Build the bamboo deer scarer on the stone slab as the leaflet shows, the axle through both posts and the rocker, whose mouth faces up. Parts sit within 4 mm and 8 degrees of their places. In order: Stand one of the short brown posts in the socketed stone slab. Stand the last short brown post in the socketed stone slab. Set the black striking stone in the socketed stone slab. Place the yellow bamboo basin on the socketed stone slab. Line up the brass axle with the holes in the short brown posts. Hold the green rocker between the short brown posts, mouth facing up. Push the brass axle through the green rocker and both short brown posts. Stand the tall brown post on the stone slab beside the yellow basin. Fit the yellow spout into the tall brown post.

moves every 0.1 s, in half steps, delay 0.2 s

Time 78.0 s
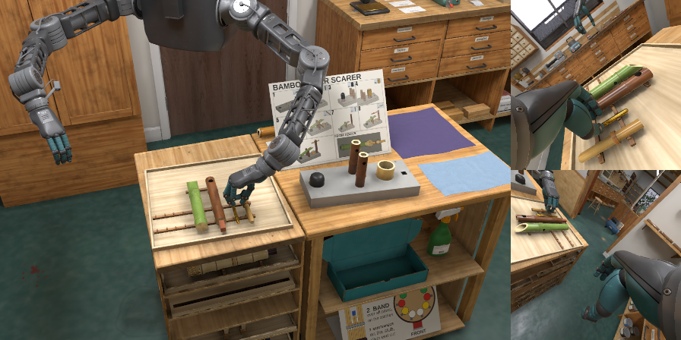C536 R353713567497600499562500422068t515505625i521588626m503589625r488589621e325662673 L484752555481598496596519520014t515468624i524438625m507439625r490460566e546679637

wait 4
L499500499
hold
hold
hold
L496508501
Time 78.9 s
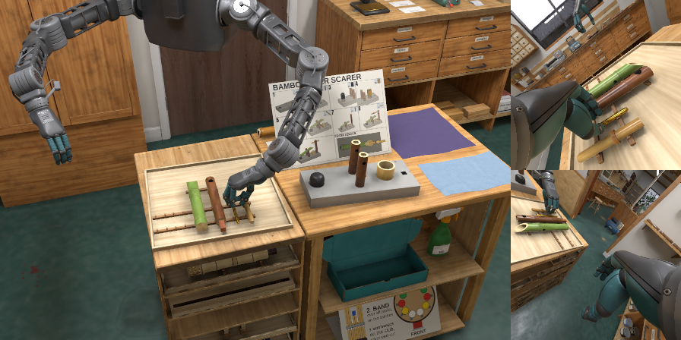C536 R353713567497600499562500422068t515505625i521588626m503589625r488589621e325662673 L483753554481598495596519521014t515468624i524438625m507439625r490460566e546679637

L493516502
L493520502
L494520500
L497518500
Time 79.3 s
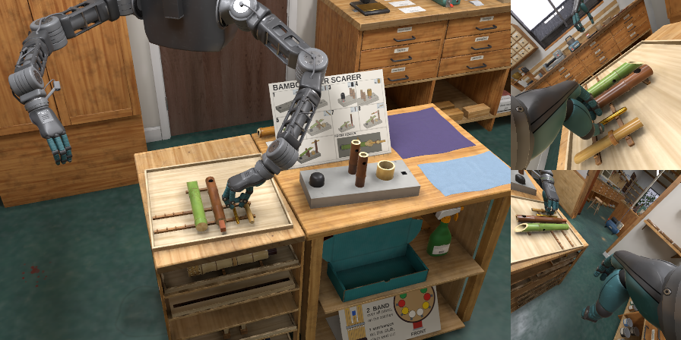C536 R353713567497600499562500422068t515505625i521588626m503589625r488589621e325662673 L483755555481598495596519520014t515468624i524438625m507439625r490460566e545680636

L497516500
L497510500
hold
hold
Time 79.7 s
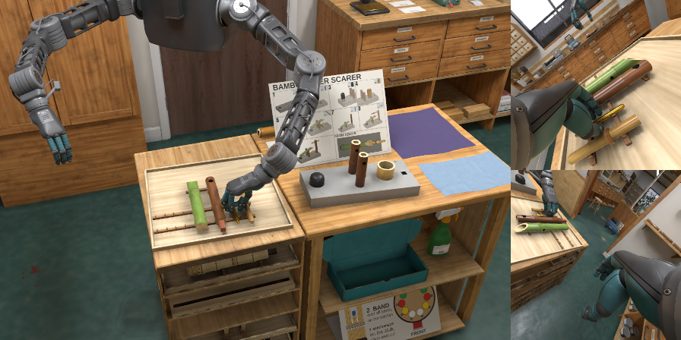C536 R353713567497600499562500422068t515505625i521588626m503589625r488589621e325662673 L482758555481598495596519521014t515468624i524438625m507439625r490460566e544682636

hold
Lt500496500i500505500m500504500
hold
Lt500496500i500505500m500504500
Lt500496500i500501500m499505500
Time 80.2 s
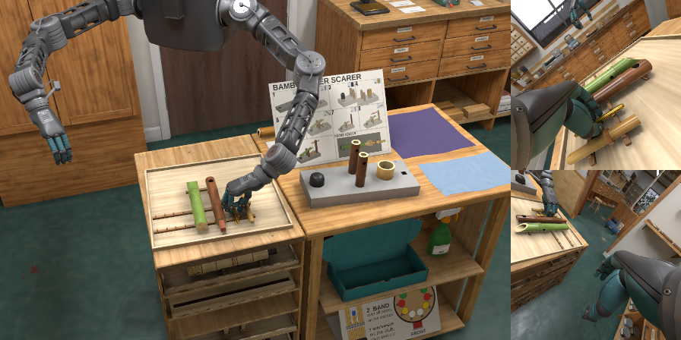C536 R353713567497600499562500422068t515505625i521588626m503589625r488589621e325662673 L482758554481598495596519521011t515466624i524441626m507441625r490460566e543683636

Lt500498500m499500500
Lt500496499i499504499m499502499r500500499
Lt501491497i499507498m500504498r500500497
Lt501487495i499508497m500507497
L500492500r500500497
L501472501t501487496i498509497m499507497r500500497
